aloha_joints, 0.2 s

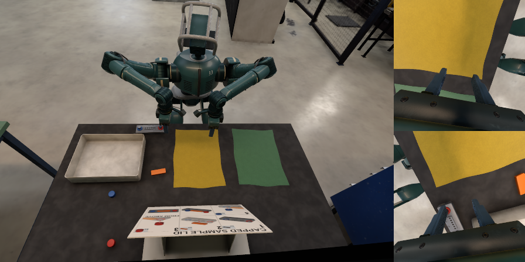R joints 139 41 -125 109 -56 81 -28, 410 -191 119, -1 -1 -100, 99 -15 -1, 55. L joints 130 14 -117 89 -50 78 -38, 447 34 122, 0 -1 -100, -99 15 0, 55. Torso joints 253. Base. Camera 1015 -142 863, -60 11 -79, 10 99 6
[2.273, 0.251, -2.045, 1.558, -0.871, 1.360, -0.657, 0.50, 2.426, 0.712, -2.190, 1.898, -0.980, 1.416, -0.488, 0.50, 0.253, 0.000, 0.000, 0.000]

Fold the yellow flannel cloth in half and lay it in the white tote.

[2.275, 0.252, -2.045, 1.561, -0.871, 1.360, -0.655, 0.50, 2.428, 0.712, -2.189, 1.901, -0.981, 1.416, -0.486, 0.50, 0.253, 0.044, -0.006, 0.045]
